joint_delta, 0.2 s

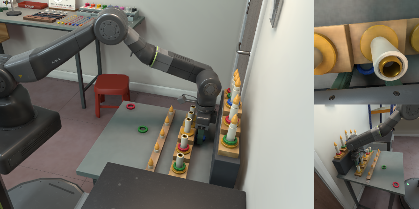R joints 67 71 39 0 70 15, 282 -684 14, 0 0 -100, 99 14 0, 51. Torso joints 420. Base. Camera -545 -816 680, 78 30 -54, 38 -93 4

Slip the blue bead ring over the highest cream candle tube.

R500500500500500500484 B500500500
